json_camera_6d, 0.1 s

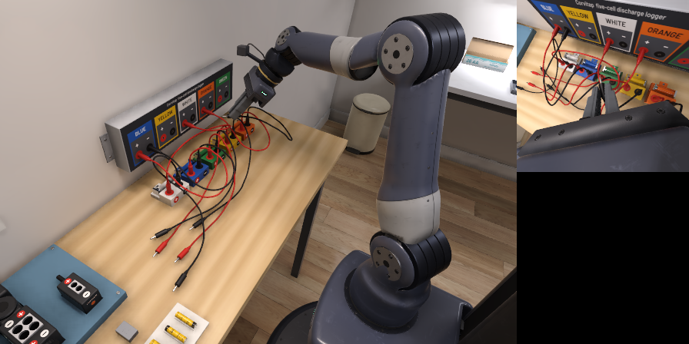R -63 -157 869, -65 62 43, -14 -66 74, 10. Base. Camera 625, 7 -75 -66
{"arm": {"position": [-0.063, -0.157, 0.869], "rotation": [-0.744, -0.426, -0.515, -0.137, -0.657, 0.741], "gripper": 0.010}, "base": [0.000, 0.000, 0.000]}

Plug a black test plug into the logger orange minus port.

{"arm": {"position": [-0.068, -0.184, 0.890], "rotation": [-0.748, -0.509, -0.426, 0.024, -0.662, 0.749], "gripper": 0.000}, "base": [0.000, 0.000, 0.000]}
